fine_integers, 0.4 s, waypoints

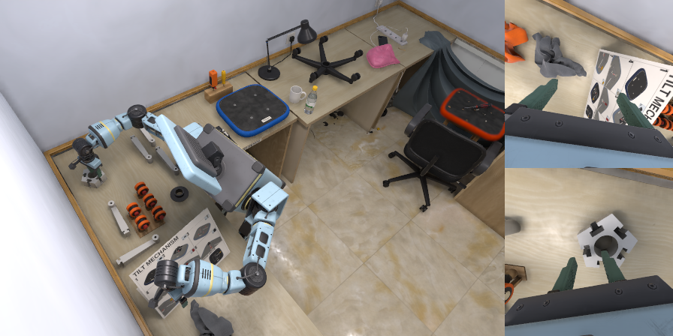R 436 -606 841, 0 1 -100, 25 -97 -1, 46. L 571 240 1051, 0 0 -100, 0 -100 0, 110. Base. Camera 704 633 2333, -48 -36 -80, -68 73 7
43576,-60622,84131,-31075,-3911,-84,4575,57132,23955,105090,31392,0,10,11000,0,0,0

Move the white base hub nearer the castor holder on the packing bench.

43707,-60469,77551,-31079,-3914,40,4575,57135,23955,105092,31391,1,13,11000,-20,6,0
